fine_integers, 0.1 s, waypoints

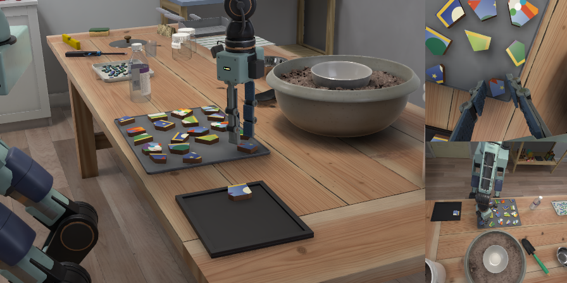R 548 50 46, 0 0 -100, 70 71 0, 42. Base. Camera 358 -1178 510, 9 93 -37, 99 -11 -3
54837,4979,4612,11947,29033,65,4169,0,0,0

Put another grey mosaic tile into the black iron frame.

54794,4889,3612,11938,29039,64,4168,-38,-45,-1
